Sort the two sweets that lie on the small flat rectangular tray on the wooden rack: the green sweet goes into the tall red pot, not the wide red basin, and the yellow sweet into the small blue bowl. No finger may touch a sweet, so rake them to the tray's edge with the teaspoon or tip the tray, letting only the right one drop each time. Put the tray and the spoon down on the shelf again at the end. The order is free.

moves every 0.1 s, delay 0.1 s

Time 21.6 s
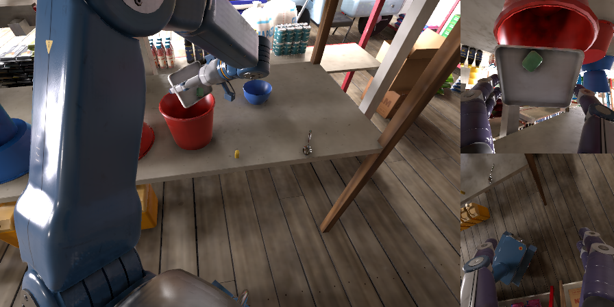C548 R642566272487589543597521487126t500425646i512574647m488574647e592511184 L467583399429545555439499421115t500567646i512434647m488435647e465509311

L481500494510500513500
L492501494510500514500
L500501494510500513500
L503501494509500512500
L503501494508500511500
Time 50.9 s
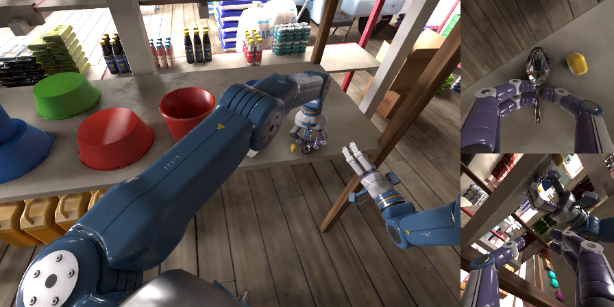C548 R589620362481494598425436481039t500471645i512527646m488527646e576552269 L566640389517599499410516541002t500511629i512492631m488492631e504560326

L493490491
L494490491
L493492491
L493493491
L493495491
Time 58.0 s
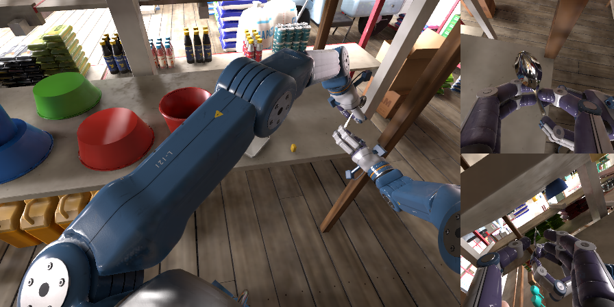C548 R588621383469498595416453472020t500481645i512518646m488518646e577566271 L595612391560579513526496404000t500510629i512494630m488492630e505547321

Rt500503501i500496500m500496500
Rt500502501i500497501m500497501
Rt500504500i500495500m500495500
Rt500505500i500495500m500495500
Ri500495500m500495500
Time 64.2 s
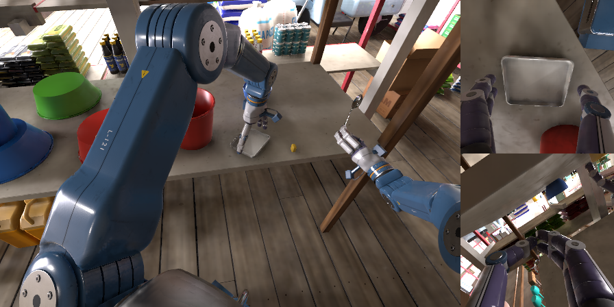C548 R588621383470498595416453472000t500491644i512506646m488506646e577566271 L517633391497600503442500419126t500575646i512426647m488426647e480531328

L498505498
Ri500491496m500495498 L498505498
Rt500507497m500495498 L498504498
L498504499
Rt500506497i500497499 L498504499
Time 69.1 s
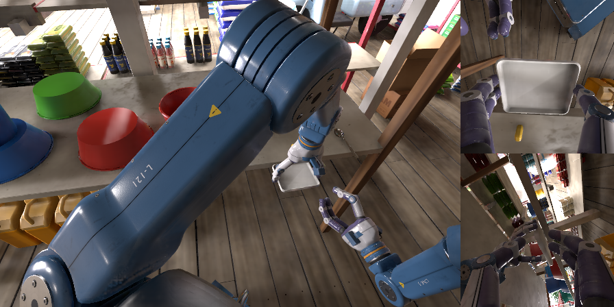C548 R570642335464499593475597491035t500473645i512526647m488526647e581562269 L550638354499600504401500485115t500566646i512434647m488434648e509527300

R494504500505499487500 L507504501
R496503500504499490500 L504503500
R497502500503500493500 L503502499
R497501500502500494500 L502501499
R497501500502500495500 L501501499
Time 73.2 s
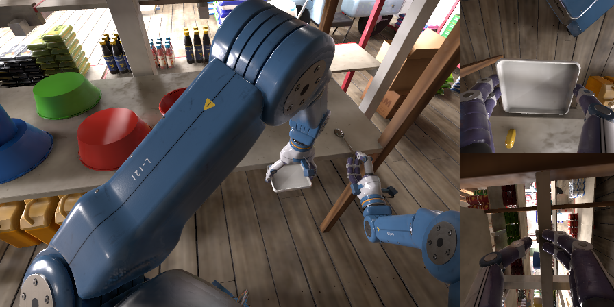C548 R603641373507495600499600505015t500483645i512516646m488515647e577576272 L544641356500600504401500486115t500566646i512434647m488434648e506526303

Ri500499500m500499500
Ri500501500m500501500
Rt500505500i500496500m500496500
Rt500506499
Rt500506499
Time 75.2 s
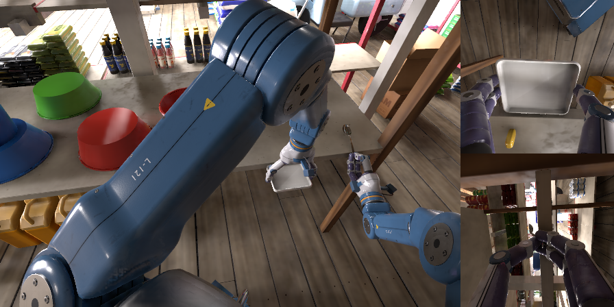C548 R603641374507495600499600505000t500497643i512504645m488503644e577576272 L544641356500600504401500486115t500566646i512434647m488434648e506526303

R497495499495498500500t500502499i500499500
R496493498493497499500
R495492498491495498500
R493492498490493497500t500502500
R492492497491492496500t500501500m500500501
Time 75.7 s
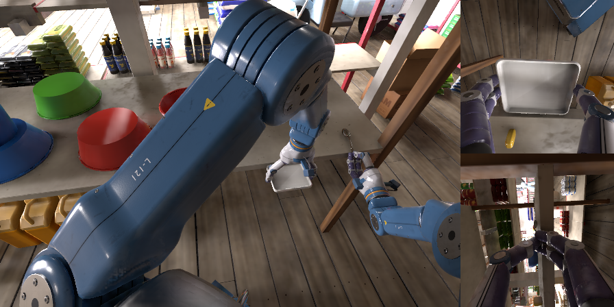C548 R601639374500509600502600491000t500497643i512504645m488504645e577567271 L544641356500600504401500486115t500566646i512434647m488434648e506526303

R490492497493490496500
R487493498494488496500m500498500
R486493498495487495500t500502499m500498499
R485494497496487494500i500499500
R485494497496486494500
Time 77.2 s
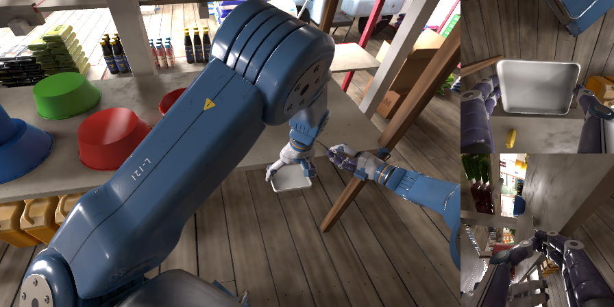C548 R581635375444528578538592494000t500497644i512504645m488504646e581567270 L544641356500600504401500486115t500566646i512434647m488434648e506526303

R490496496501493498500
R492497495501496499500
hold
R496497495500499500500
hold
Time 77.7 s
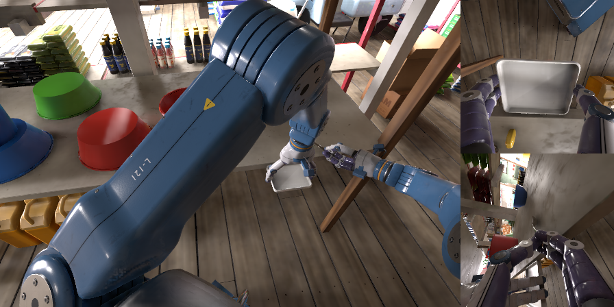C548 R578634375438529573541591498000t500497644i512504645m488504646e581570270 L544641356500600504401500486115t500566646i512434647m488434648e506526303

hold
R495497495501499500500
R494498494502498500500
R492499493502497499500 L499498498
R491499492503496499500 L498498498
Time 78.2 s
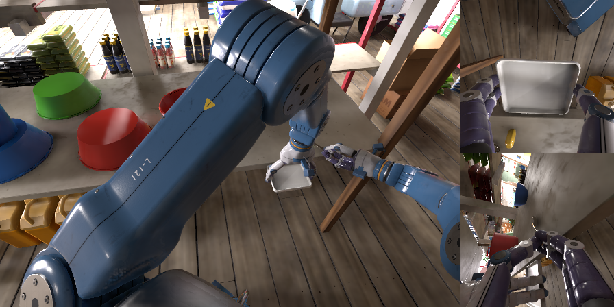C548 R578634375437528572541591500000t500497644i512504645m488504646e581571270 L544641356500600504401500486115t500566646i512434647m488434648e506526303

R489498491504495498500 L497499498
R488498490504494498500 L497499498
R487498490504493498500 L497498498
R487499490504493498500
R488499489504494498500 L498499499
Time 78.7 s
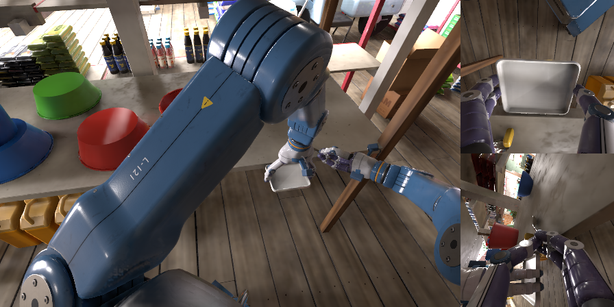C548 R573635372430526567544589512000t500497644i512504645m488504646e580575270 L543641356500600504401500486115t500566646i512434647m488434648e505525303

R490498488504495499500 L497499499
R491499486503495500500
R492499485503496502500
R493500486502497502500
R493500487502497502500
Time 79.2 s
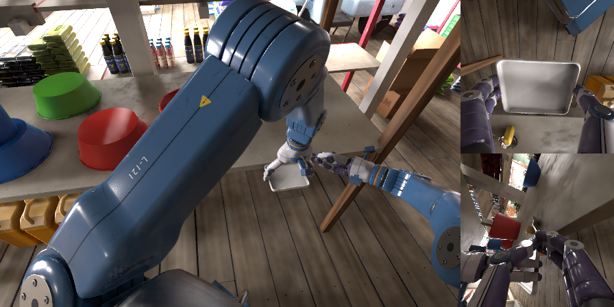C548 R570636369425522562543588520000t500497644i512504645m488504646e581576270 L543641356500600504401500486115t500566646i512434647m488434648e505525304

R494500489
R495498491500498501500
R496497493
hold
hold
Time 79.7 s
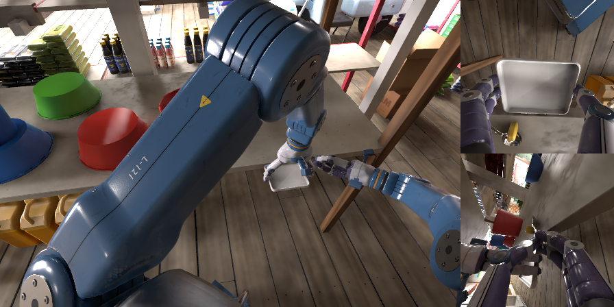C548 R570637367423521560541589522000t500497644i512504645m488504646e581578270 L543641356500600504401500486115t500566646i512434647m488434648e505525304

R496496494501500500500
hold
hold
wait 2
R496497493
R496497492 L499499498
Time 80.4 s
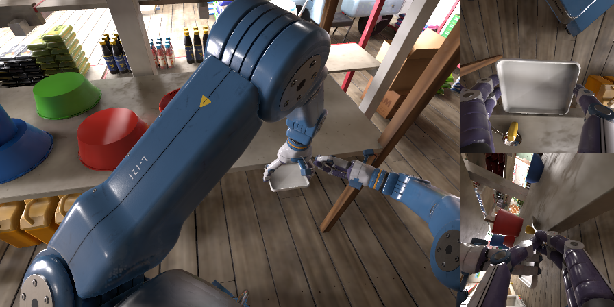C548 R570637367423520561541588522000t500497644i512504645m488504646e581578270 L543641356500600504401500486115t500566646i512434647m488434648e505525304

R495497491500499500500 L498499497
R495497491500498500500 L497499497
R494497490501497500500
R494497489501497501500 L498498498
R495497489500497501500 L498498498
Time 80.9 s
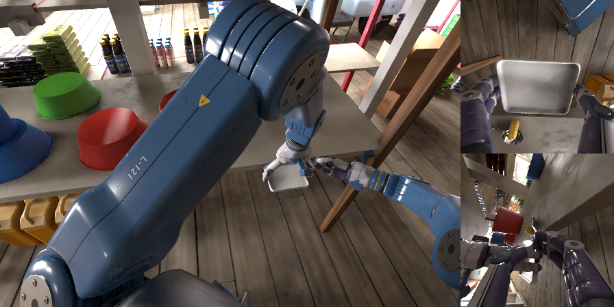C548 R569637365422520559540588524000t500497644i512504645m488504646e581577269 L542641356500600504401500486115t500566646i512434647m488434648e505525304

R495498488500497500500 L497499498
R495498488
R495497489500498501500
R495497489500497501500
R495498489501497500500
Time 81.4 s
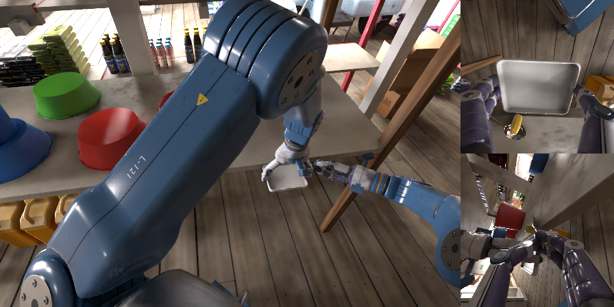C548 R568637362419519555538589526000t500497644i512504645m488504646e582577269 L541641356500600504401500486115t500566646i512434647m488434648e504525304

R496498491501498500500
R496498493
hold
hold
hold
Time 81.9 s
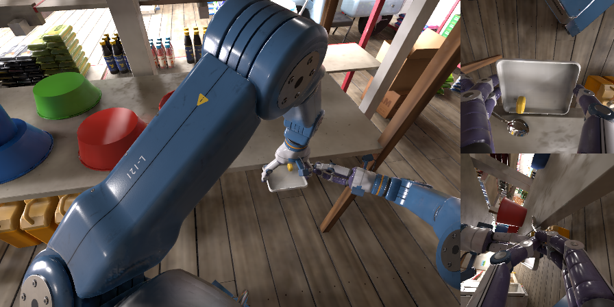C548 R567637360417519553537589527000t500497644i512504645m488504646e582577269 L541641356500600504401500486115t500566646i512434647m488434648e504525304

R498497496499501501500
R499497498498502501500 L499498498
R502496501497505502500 L499496498
R504496504496507503500 L500493498
R505496506495509504500 L500488497
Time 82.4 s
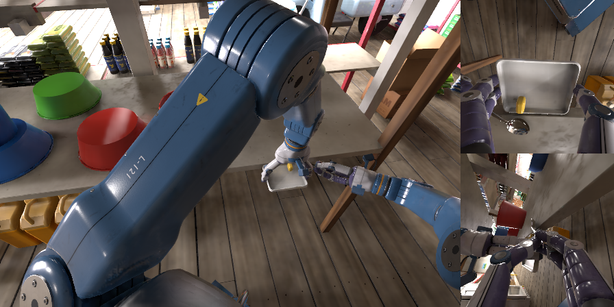C548 R569637362420519556536591522000t500498644i512504645m488504645e582577269 L541640356500600504401500486115t500566646i512434647m488434648e504524303

R506497507494510505500 L500484497
R506497506494510506500 L499482500
R507498504495511506500 L498481505
R507498503496511506500 L497481513501500500500
R506499501496511506500 L496482521502500500500
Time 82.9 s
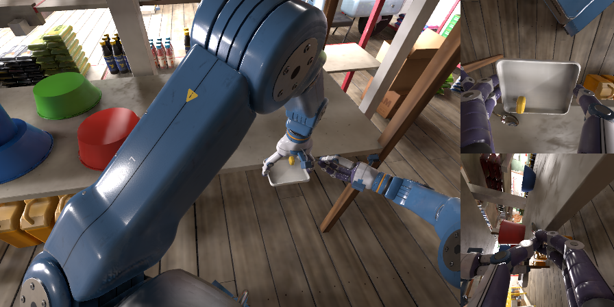C548 R574637367428518567531595508000t500498643i512505646m488504645e582576269 L541633357500600504401500486115t500566646i512434647m488434648e501521302

R506499501496511506500 L494483528503500501500
R506499502497511506500 L493484532503500501500
R505500502497510507500 L493485534504500501500
R505501501498510507500 L492486536506500501500
R504500500499509506500 L491488538509500501500
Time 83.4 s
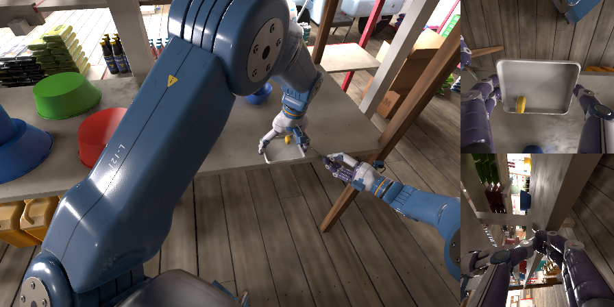C548 R579638370442514580518598495000t500498643i512505646m488504645e582572269 L538624374499600509401500486115t500566646i512434647m488434648e494522312

R503500498500507505500 L490491539512500501500
R501500498500505503500 L490492537512500502500
R500500498500503502500 L490493537511500502500
R499499498 L490493534510500502500
L491493531508500501500
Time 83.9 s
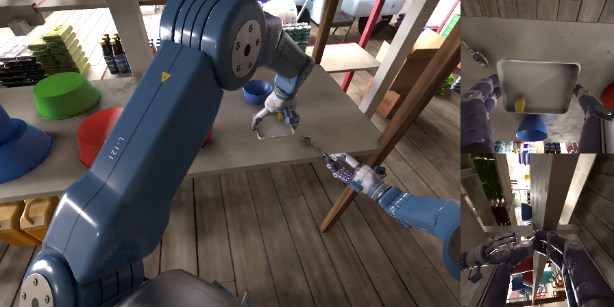C548 R582639371449511586511599493000t500498643i512505646m488504645e582573269 L533620396496596527401500486115t500566646i512434647m488434648e490526319

L491493528507500501500
L491493526506501501500
L491494526505500501500
L492494525505500501500
L492494523505500501500
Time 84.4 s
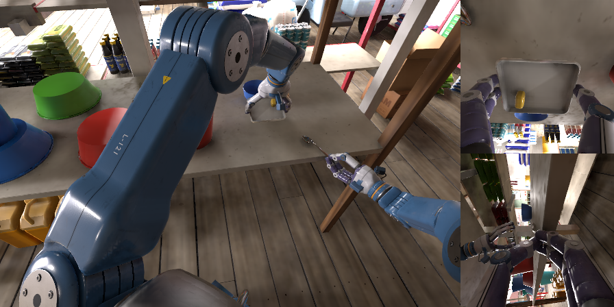C548 R582639371449511586511599494000t500498643i512505646m488504645e582573269 L530617411495593536401500486115t500566646i512434647m488434648e489531324

L492494520505500500500
L493495513504500500500
L495497507
L497498502
L497499498501500500500
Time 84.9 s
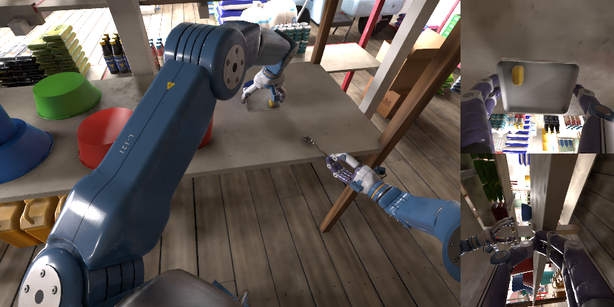C548 R582639371449511586511599493000t500498643i512505646m488504645e582573269 L527615421494591541401500486115t500566646i512434647m488434648e488537328

L497498497
hold
hold
hold
hold
L497498500503500500500
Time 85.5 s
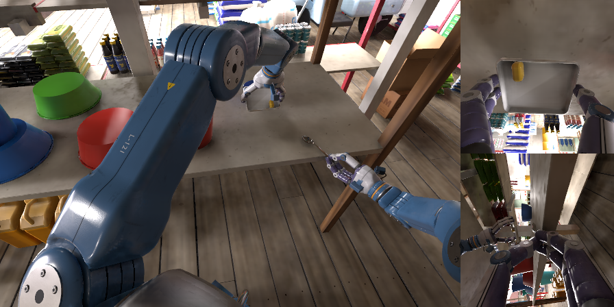C548 R582639371449511585511599493000t500498643i512505646m488504645e582573269 L527615422494591542401500487115t500566646i512434647m488434648e487537328

L496497505506500501500
L493495513510500502500
L491494519514500502500
L490494523517500503500
L489493526520500503500
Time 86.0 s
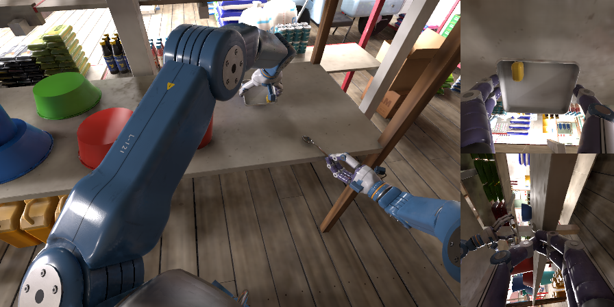C548 R582639371449511585511599493000t500498643i512505646m488504645e582573269 L525613430492582556401500487115t500566646i512434647m488434648e487537328

L489493527521500503500
L489493526521500503500
L489495525520499503500
L489496522518500502500
L489497520516500502500
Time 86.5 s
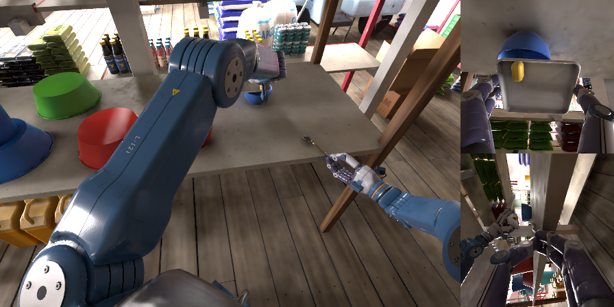C548 R582639371449511586511599493000t500498643i512505646m488504645e582573269 L521610448489556582401499487115t500566646i512434647m488434648e487544332

L490498517514500502500
L490499516513500502500
L490500514512500502500
L490501511511499502500
L490500508509499502500
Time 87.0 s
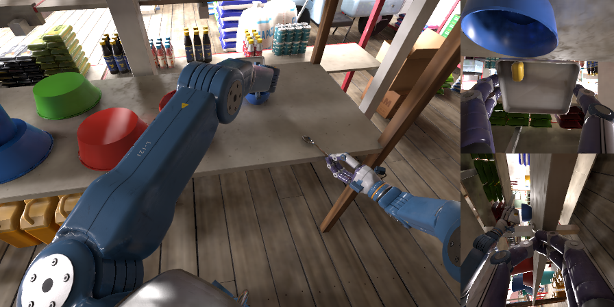C548 R582639371449511586511599493000t500498643i512505646m488504645e582573269 L518610459487536592401499486115t500566646i512434647m488434648e488557336

L491500504507499501500
L492499499505500500500
hold
L494497490
hold
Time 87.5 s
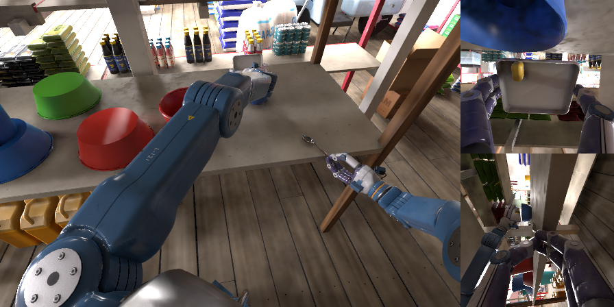C548 R582639371449511585511599493000t500498643i512505646m488504645e582573269 L517610463486530594401499486115t500566646i512434647m488434648e488564337

hold
hold
hold
L494498489501500501500
L494498489503500501500
L493498489504500501500
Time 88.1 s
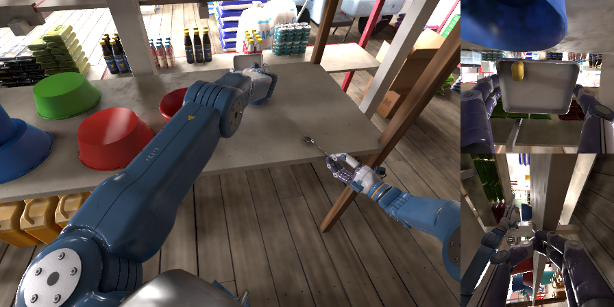C548 R582639371449511585511599494000t500498643i512505646m488504645e582573269 L517610463486528595401499486115t500566646i512434647m488434648e488564337

L493498489505500501500
L494498489507499501500
L495499489508500501500
L495499489508500501500t500488502i500511502m500511502
L494498489507500501500
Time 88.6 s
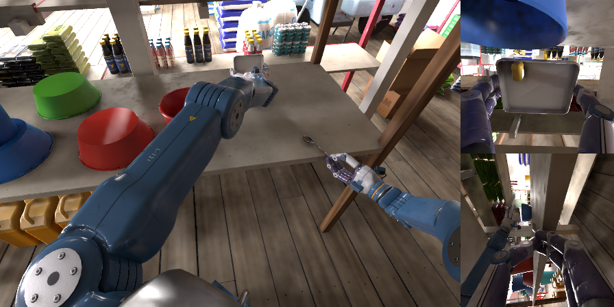C548 R582639371449511585511599493000t500498643i512505646m488504645e582573269 L517610462486518597401499486115t500566646i512434647m488434648e489565337

L494498490507500501500
L495497491506500501500
L495498491506500501500
L495499491506499501500
L496499492506499501500
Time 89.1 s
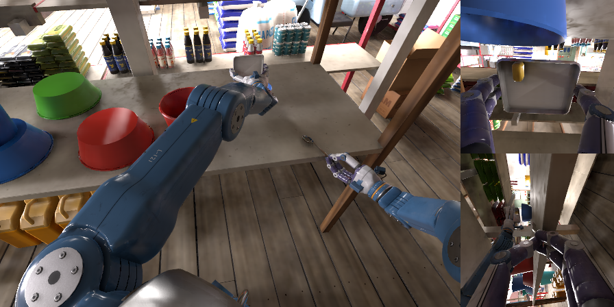C548 R582639371449511585511599494000t500498643i512505646m488504645e582573269 L517610460486505599401499486115t500567646i512435647m488435648e490567337

L496497492505500500500
L495498492503500500500
L494497492502500501500
hold
hold
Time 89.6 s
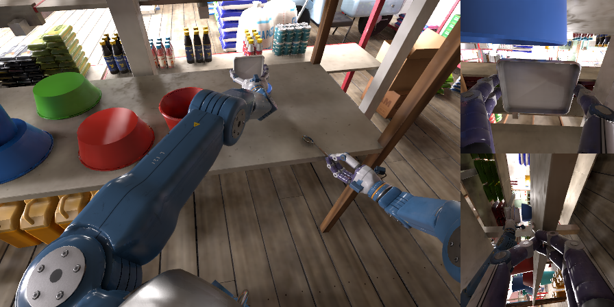C548 R582639371449511585511599494000t500498643i512505646m488504645e582573269 L517610460487500599401499486115t500567646i512435647m488435648e490569337

hold
hold
hold
hold
hold
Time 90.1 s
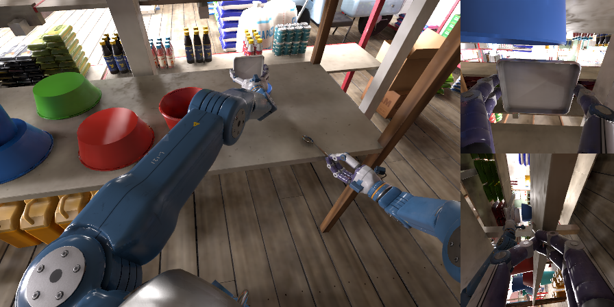C548 R582639371449511585511599494000t500498643i512505646m488504645e582573269 L517610460487500599401499487115t500567646i512435647m488435648e490569337

L496497492498498499500
L497496488494496499500
L498494483488494498500
L497493478483491496500
L497493474479488494500
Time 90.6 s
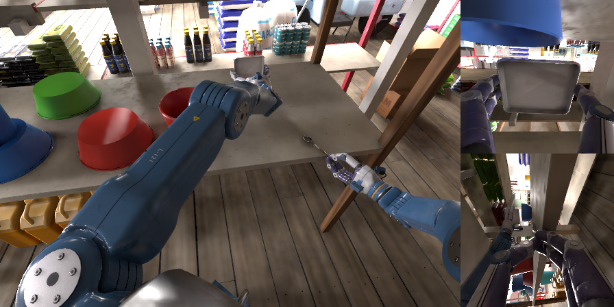C548 R582639371449511585511599494000t500498643i512505646m488504645e582573269 L518609456479515596402499478115t500567646i512435647m488435648e492560335

L498494470476487493500
L498498466476487492500
L498502462476487491500
L497507458477486490500
L497511455478486489500
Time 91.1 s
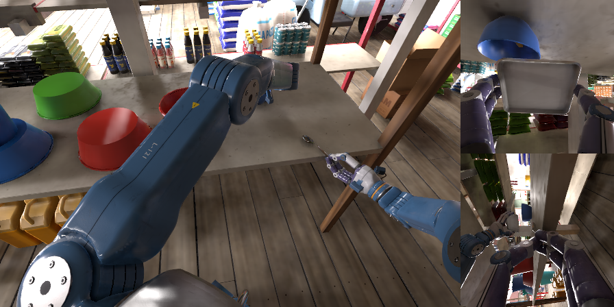C548 R582639371449511585511599494000t500498643i512505646m488504645e582573269 L518610439464556574410500456115t500567646i512435647m488435648e495548329

L496515452479486489500
L496517450479486488500
L495518450480485486500
L495518451480485485500
L495517453481485485500
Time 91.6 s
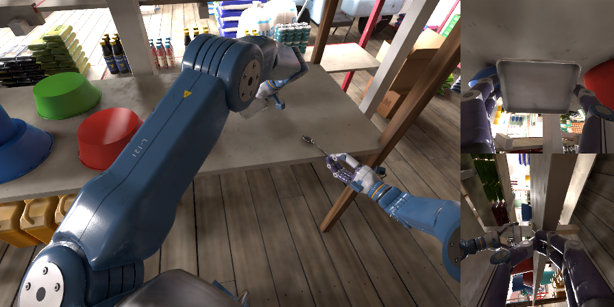C548 R582639371449511585511599494000t500498643i512505646m488504645e582573269 L518619417466583544422501437115t500567646i512435647m488435648e493540326

L495516453482485484500
L496516456484486483500
L496516462487488484500
L497516471489490487500
L497515480492493490500
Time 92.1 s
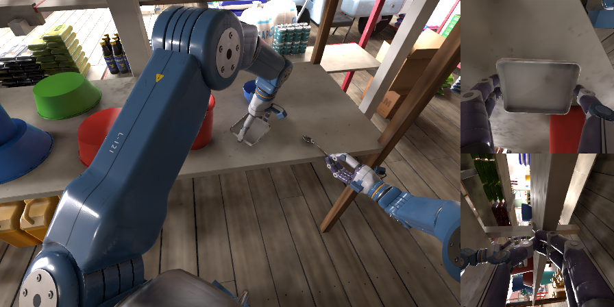C548 R582639371449511585511599494000t500498643i512505646m488504645e582573269 L518629394487599510440501420115t500567646i512435647m488435648e484530325

L497514489495497493500
L497512495496499496500
L497511498497499497500
L498510499498499497500
L498507499499500498500
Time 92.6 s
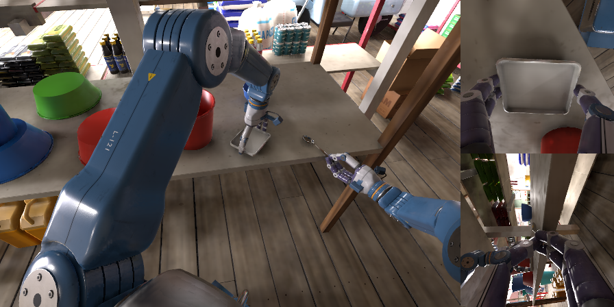C548 R582639371449511586511599493000t500498643i512505646m488504645e582573269 L517636391496600503443500418115t500567646i512435647m488435648e481532328

L498503498
L498500498500500499500
hold
L498499498500500500500
hold
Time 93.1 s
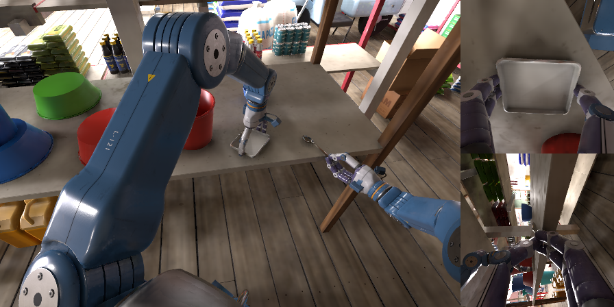C548 R582639371449511585511599494000t500498643i512505646m488504645e582573269 L517637391497600502442500418115t500567646i512435647m488435648e481533329

Lt500490502i500507501m500507501
Lt500497501i500502501m500502501
Lt500501500i500499500m500499500
L498499499t500503500i500497500m500497500
Lt500505500i500495500m500496500
Lt500506500i500493500m500494500
Lt500505500
Li500498500
Lm500499500
hold
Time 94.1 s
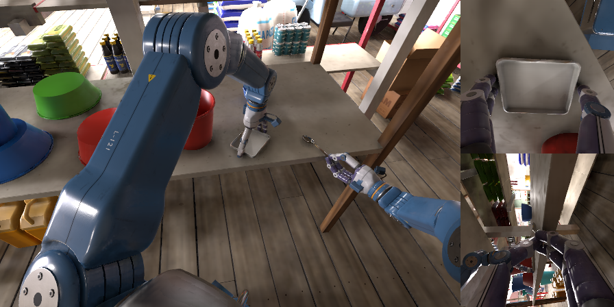C548 R582639371449511585511599494000t500498643i512505646m488504645e582573269 L517637391497600502442500418126t500576646i512426647m488426647e481533329

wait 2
L499498498
L499495498
L498491498
L499486499501502501500
L502482500501504501500
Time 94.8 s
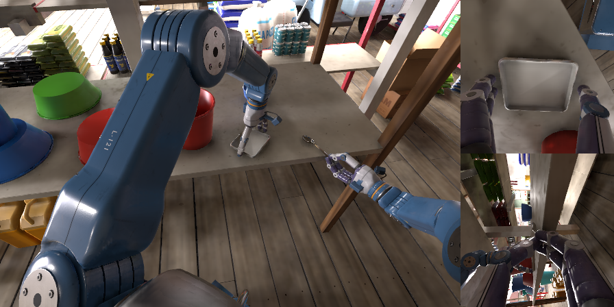C548 R582639371449511585511599494000t500498643i512505646m488504645e582573269 L517635391497600502442500419126t500576646i512426647m488426647e481532328

L507481500503509502500
L512484501504514503500
L516488502505519504500
L520491502506522505500
L521492502507524505500
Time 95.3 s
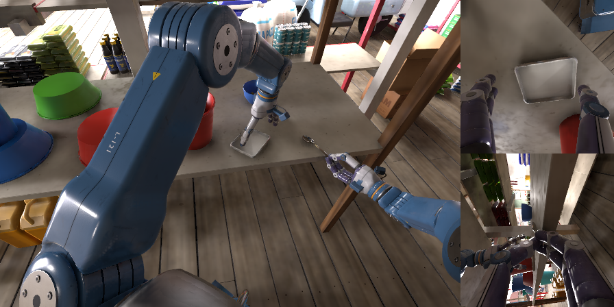C548 R582639371449511586511599494000t500498643i512505646m488504645e582573269 L524627393493599510424501435126t500576646i512426647m488426647e485529325

L521492503508525506500
L520495503507524505500
L520499502507524505500
L520502502507524505500
L521503502507524505500
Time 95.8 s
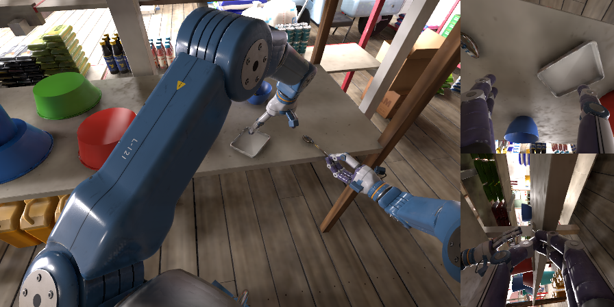C548 R582639371449511586511599493000t500498643i512505646m488504645e582573269 L537626396491596528402497480126t500576646i512426647m488426647e496531318

L521504503507525505500
L519505503507524505500
L517506502507522504500
L516505501506519503500
L511503500504514503500
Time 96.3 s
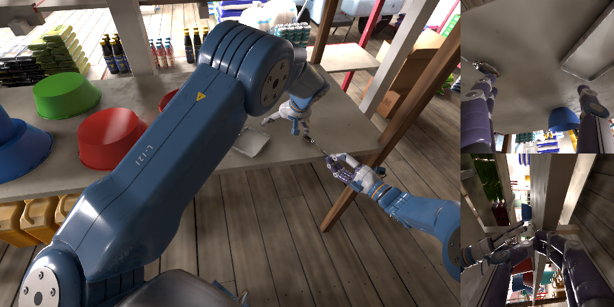C548 R582639371449511586511599493000t500498643i512505646m488504645e582573269 L548629398498591542403488521126t500576646i512426647m488426647e502534316

L506501500503509502500
L502500499
hold
hold
hold
L498500498
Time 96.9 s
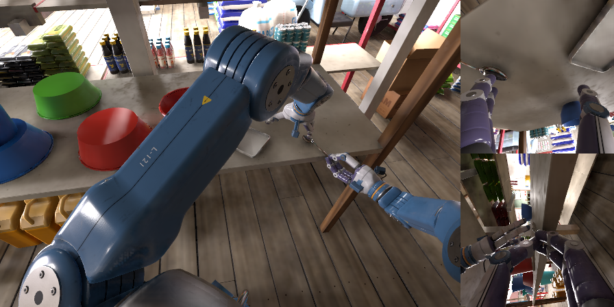C548 R582639371449511585511599494000t500498643i512505646m488504645e582573269 L550629399500590544405486528126t500576646i512426647m488426647e503535316

L498502498
L498504498
L498505499
L499504499
L499504498
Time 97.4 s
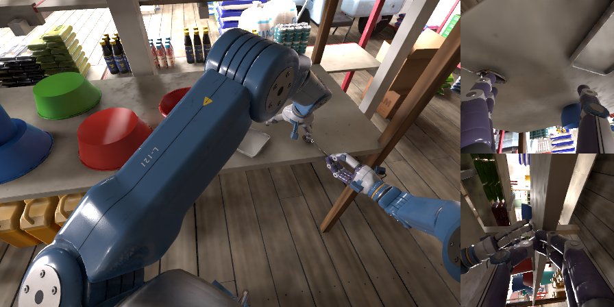C548 R582639371449511586511599493000t500498643i512505646m488504645e582573269 L550632399500590544405486528126t500576646i512426647m488426647e503536316

L499504498
L498503498
L498505498
L498505498
L498499498500500500500
